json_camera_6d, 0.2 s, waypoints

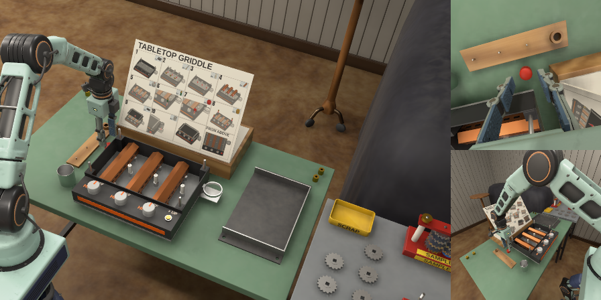R -404 -49 1692, -8 72 69, 39 -62 68, 50. Base. Camera 1241, 8 -71 -70
{"arm": {"position": [-0.404, -0.049, 1.692], "rotation": [-0.917, -0.324, 0.234, 0.393, -0.619, 0.680], "gripper": 0.050}, "base": [0.000, 0.000, 0.000]}

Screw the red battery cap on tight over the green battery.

{"arm": {"position": [-0.406, -0.035, 1.705], "rotation": [-0.916, -0.324, 0.235, 0.393, -0.620, 0.679], "gripper": 0.050}, "base": [0.000, 0.000, 0.000]}
